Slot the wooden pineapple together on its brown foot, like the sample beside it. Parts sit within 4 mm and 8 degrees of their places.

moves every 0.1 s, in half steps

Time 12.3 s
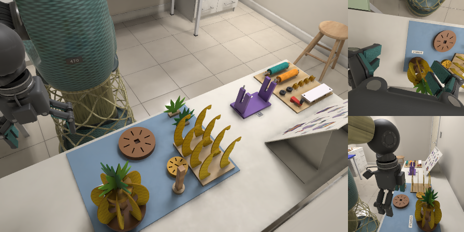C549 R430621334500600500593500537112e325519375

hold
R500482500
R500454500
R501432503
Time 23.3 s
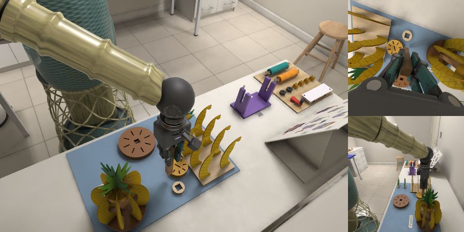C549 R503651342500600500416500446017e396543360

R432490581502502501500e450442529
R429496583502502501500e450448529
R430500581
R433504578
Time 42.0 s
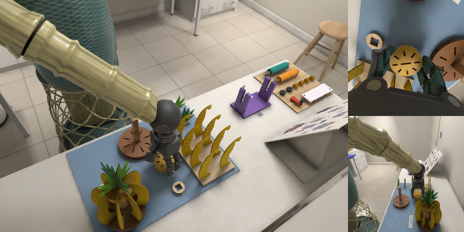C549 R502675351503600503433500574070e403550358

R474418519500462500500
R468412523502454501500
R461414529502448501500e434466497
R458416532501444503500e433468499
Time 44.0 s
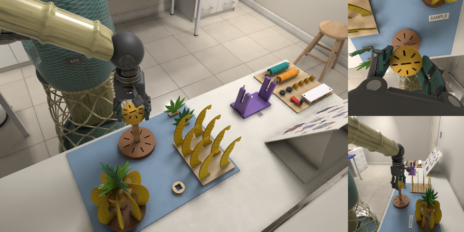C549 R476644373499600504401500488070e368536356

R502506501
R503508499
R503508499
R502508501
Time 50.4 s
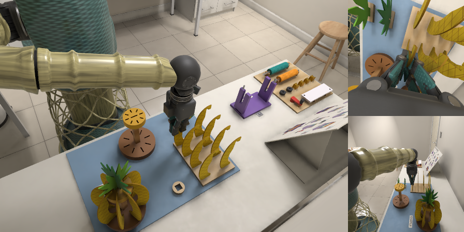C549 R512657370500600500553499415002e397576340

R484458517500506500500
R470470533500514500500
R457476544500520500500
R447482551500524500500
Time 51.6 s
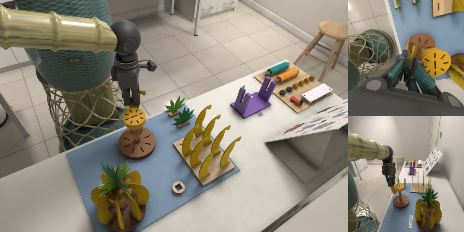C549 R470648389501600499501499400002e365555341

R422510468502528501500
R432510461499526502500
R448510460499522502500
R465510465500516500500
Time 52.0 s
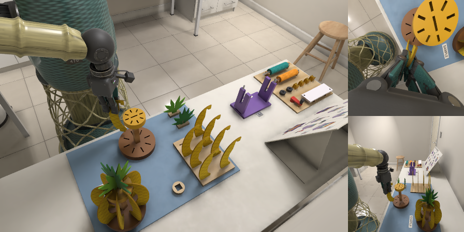C549 R455651381501600500481500402002e349554340

R486506477500510500500
R504502491
R509500500499500502500
hold
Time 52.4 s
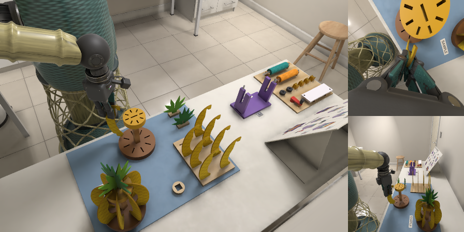C549 R454652378500600500477500403002e347555340

hold
hold
hold
hold
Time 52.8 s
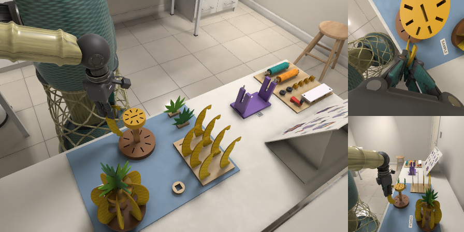C549 R454652378500600500477500403002e347554340

hold
R515502496
R529504493502500501500
R529504493
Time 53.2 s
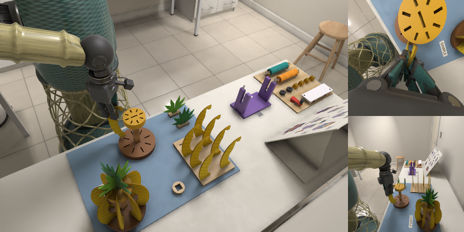C549 R457652377500600500477500403002e350555340

R522502494
R512502499
R504504500e504508495
R500508500
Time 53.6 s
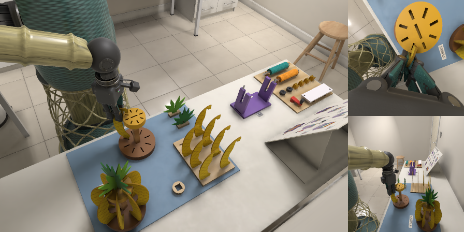C549 R460653377500600500477500403002e353556339

R500508500
R500504500
hold
hold
R502502501
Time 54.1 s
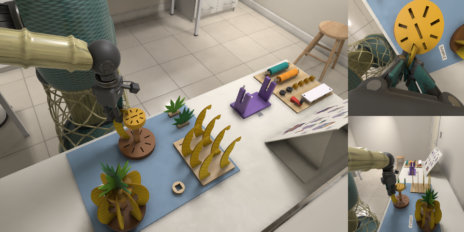C549 R460654377500600500477500403002e353557339

R502504501
R501506503
R499506502
R500508500
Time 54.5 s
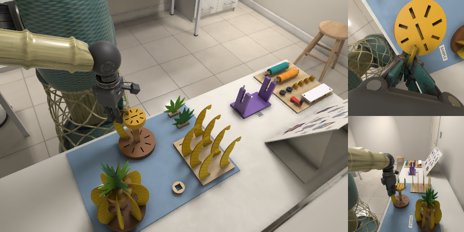C549 R460655377500600500477500403002e353557339

R500508500
R500498500
hold
hold
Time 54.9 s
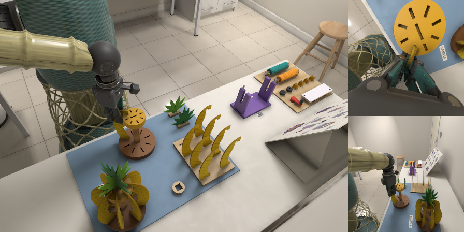C549 R460655377500600500477500403002e353557338

hold
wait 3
R500502500
R500506500
R500506500
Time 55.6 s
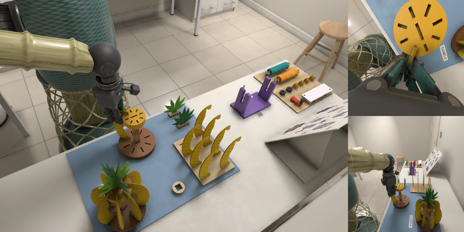C549 R460656377500600501477500403002e353558338

R502504501
hold
hold
R500500500500500500510
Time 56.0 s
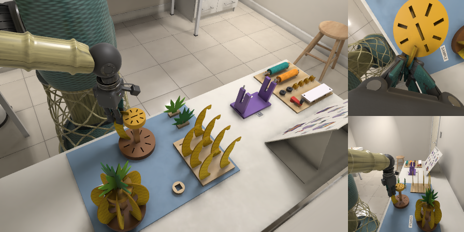C549 R460656377500600500477500403002e354558338

R500500500500500500507
hold
hold
hold
hold
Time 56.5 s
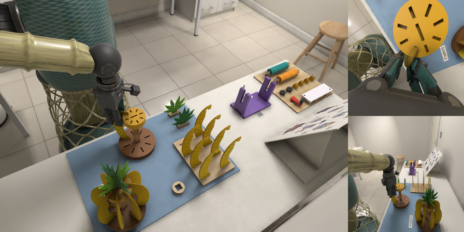C549 R460656377500600501477500403016e354558338

hold
hold
hold
R499480502
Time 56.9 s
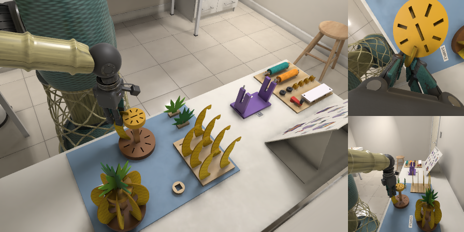C549 R460656377500600501477500403013e354558338

R497456501
R495436502
R497430501500498500512
R515440496500492500500
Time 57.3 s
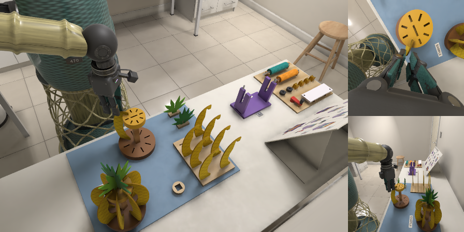C549 R460642377500600500478500402013e350553341

R537456490500484500500
R558472482500478500500
R572482479500472500500
R583492475500468500500
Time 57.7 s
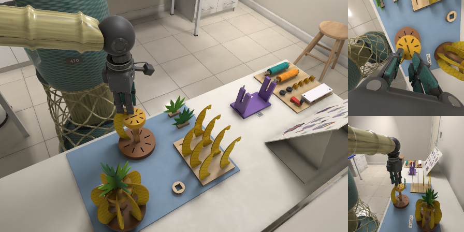C549 R473636373500600501497501400025e358553341

R588500473498466499500
R594504474498464499500
R594506474498464499500
R595510472498464499500
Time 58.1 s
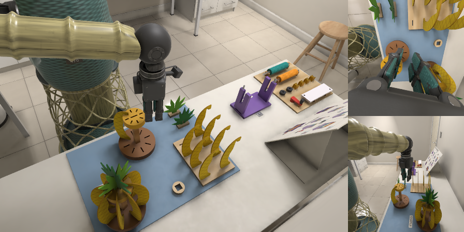C549 R494637367499600500524500403025e376560341

R593512473498464499500
R587514475499468497500
R578514477499470497500
R565514480499474497500
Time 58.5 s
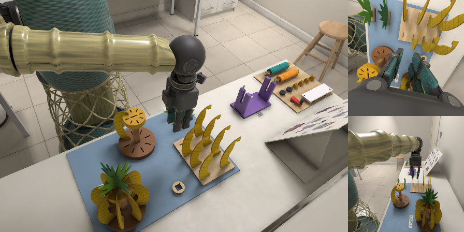C549 R512640361500600500547500412025e393568342

R552514486498482499500
R528512490498490499500
R508510497
hold
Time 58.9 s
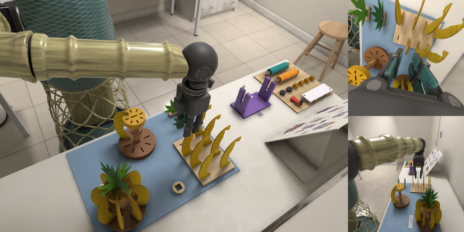C549 R518642360500600500553500415025e399572343

hold
hold
R500520500
R500540500
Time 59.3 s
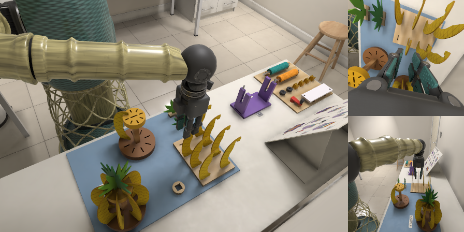C549 R518645360500600500553500415025e399573343

R503556499
R503560497
R501550498
R501534498
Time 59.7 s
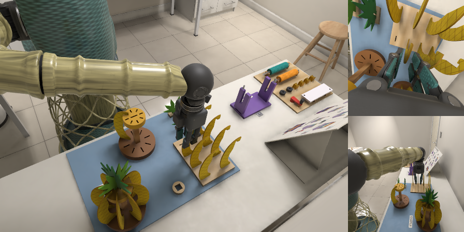C549 R518657359500600500553500415025e401578341

R500518500
R501510503500500500475
R500504500
hold
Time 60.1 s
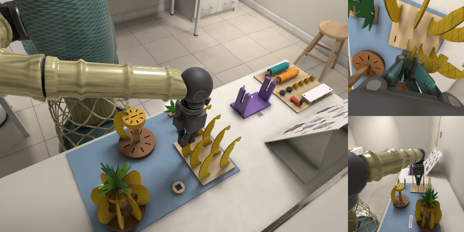C549 R518659359500600500553500415002e401580341

R500500500
hold
hold
R500478500
R496458500
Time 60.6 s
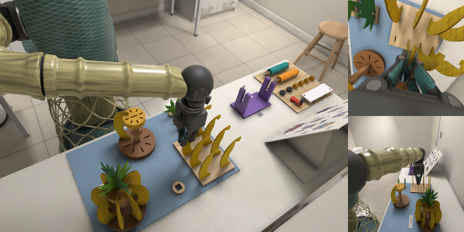C549 R518656359500600500553500415002e401579341

R477458497
R456468492
R434476486
R419484486
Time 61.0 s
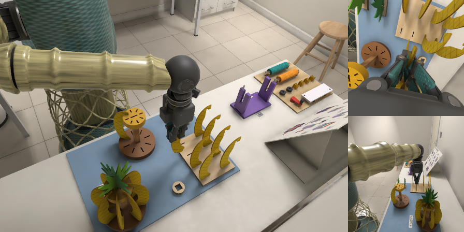C549 R507649357501600499553499415002e391574339

R409488489502502501500
R404492489
R399498491
R396502494e403500482
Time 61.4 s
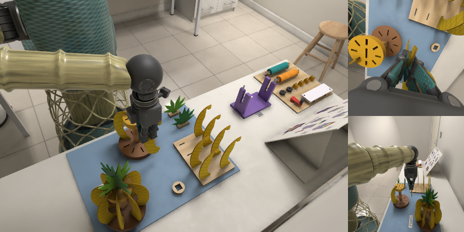C549 R485648354501600500552499414002e371571334

R400502500
R403504508
R410508515
R421512522
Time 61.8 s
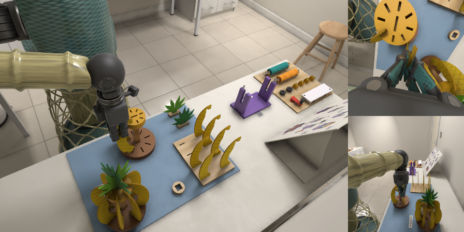C549 R464650357501600500552499414002e350570332

R435512524499498502500
R453510523
R479506517
R500502509502500501500
